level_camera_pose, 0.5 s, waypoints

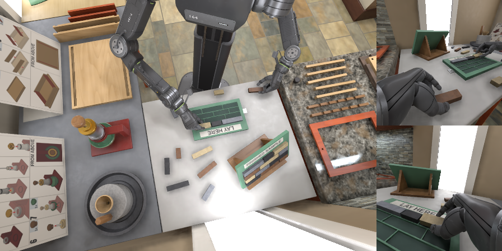R 64 906 269, 66 75 -9, 20 -30 -93, 9, tips 13 24 104, 13 54 105, 6 37 53, -8 35 48, -18 34 44. L 353 912 463, -67 74 -7, -7 3 100, 18, tips 12 -18 104, 13 -61 105, 5 -36 62, -8 -34 55, -18 -33 50. Base. Camera 938, 0 96 28, 100 0 0
R516726317566575491520470407009t500500500i500500500m500500500r500500500l500500500 L588728366433574493493503600018t500500500i500500500m500500500r500500500l500500500 B500500500

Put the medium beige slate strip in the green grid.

R517728317567574506521489403000t501511497i502490497 L586731365434574492493504600018t500499500i500501500m500499500 B500500499
